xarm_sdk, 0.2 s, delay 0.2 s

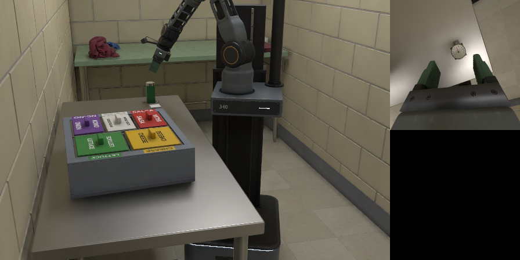R -122 -417 181, 5 -44 -90, -99 -11 0, 71. Base. Camera 1976 94 639, -93 -14 -34, -14 99 -1
arm.set_servo_cartesian([-121.6, -417.1, 180.9, 180.0, -26.2, -83.5])
arm.set_gripper_position(641)
base.move(0.0, 0.0, 0.0)

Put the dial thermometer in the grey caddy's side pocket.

arm.set_servo_cartesian([-128.1, -415.6, 175.8, 179.8, -25.9, -83.6])
base.move(-0.1, 0.0, 0.0)
